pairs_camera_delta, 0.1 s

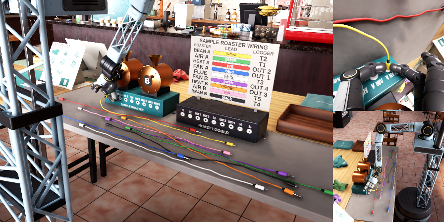R -340 -89 1681, -23 50 84, -68 -69 23, 6, tips 0 -17 159, 30 94 176, 0 12 161, -30 94 176. Base. Camera 586, 3 -93 -36

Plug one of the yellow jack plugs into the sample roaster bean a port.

position x=-6 y=+4 z=-4 rotation rx=+1.9 ry=+0.9 rz=+0.0 grip=+10 thumb thumb_x=+0 thumb_y=-5 thumb_z=+0 index index_x=+0 index_y=+9 index_z=-5 middle middle_x=+0 middle_y=+7 middle_z=+0 ring ring_x=+0 ring_y=+9 ring_z=-4 | base forward=+0 left=+0 turn_left=+0.0
